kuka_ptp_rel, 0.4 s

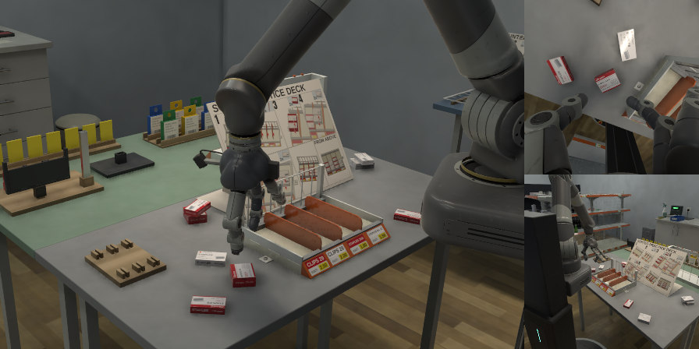R joints -45 29 -25 118 2 44 85, 487 166 114, -1 -7 -100, 8 -99 6, 67, tips 0 -54 176, 30 123 159, 0 36 178, -30 123 159. Torso joints 756. Base. Camera 20 1178 680, 37 -85 -37, -91 -41 3

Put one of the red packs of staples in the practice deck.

PTP_REL {A1 -1.88, A2 2.74, A3 3.22, A4 -5.83, A5 -1.42, A6 2.28, A7 -2.84}
GRIP(47.6)
SET_thumb({thumb_x 0.0, thumb_y 13.1, thumb_z 0.1})
SET_middle({middle_x 0.0, middle_y -3.5, middle_z 0.0})
